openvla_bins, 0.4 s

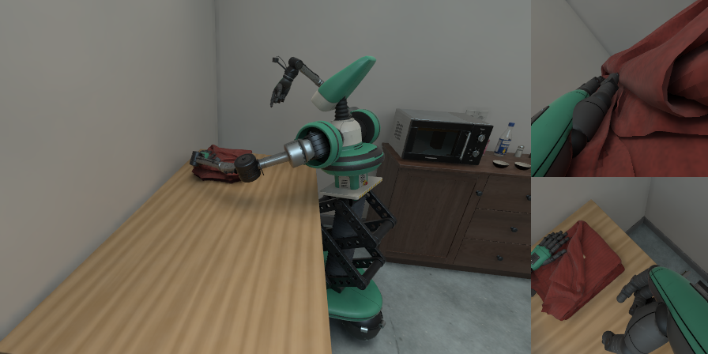R 45 -387 1481, -30 92 -27, -36 15 92, 27, tips 15 18 124, 15 76 125, 6 43 74, -10 40 66, -21 39 59. L -328 -55 1596, -4 60 80, -1 80 -60, 30, tips 55 -104 74, 26 -144 96, 4 -153 102, -18 -145 97, -40 -123 85. Base. Camera 1434, 4 -91 -42

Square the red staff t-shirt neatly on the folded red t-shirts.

128 128 128 128 128 128 72 128 128 128 128 128 128 128 128 128 128 128 128 128 128 128 128 131 130 129 129 127 78 129 128 128 128 128 128 128 128 128 128 128 128 128 128 128 128 128 128
